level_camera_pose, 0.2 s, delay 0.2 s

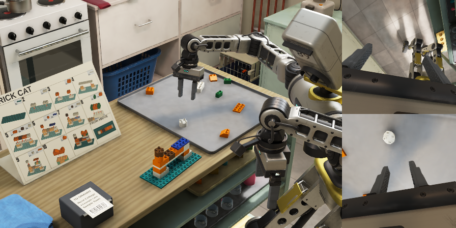R 62 978 1737, -6 99 -12, -90 0 43, 43. L 230 798 962, 0 100 0, -9 0 100, 110. Base. Camera 1081, 0 52 85, 100 0 0
R515744684494599488410500543043 L557699491500600500491500600110 B500500500

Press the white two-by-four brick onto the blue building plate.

R522748708497600493407500538043
